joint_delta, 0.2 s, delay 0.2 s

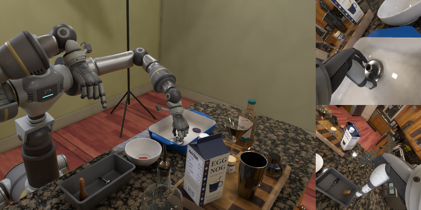R joints 137 32 -80 97 -95 97 -116, 600 -72 361, 0 0 -100, 100 0 0, 61, tips 13 -11 103, 13 89 104, 5 36 63, -9 34 55, -18 33 51. L joints -44 112 42 95 110 -31 -17, 632 361 22, 0 0 -100, -86 51 0, 23, tips 13 -15 90, 13 -64 91, 5 -36 62, -8 -33 55, -18 -33 50. Torso joints 203. Camera 1203 -535 718, -55 71 -44, 78 62 3

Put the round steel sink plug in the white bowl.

R500500500500500500500501t500500500i500500500m500500500r500500500l500500500 L496501499499500504499497t501498500i500503500m500500500r500500500l500500500
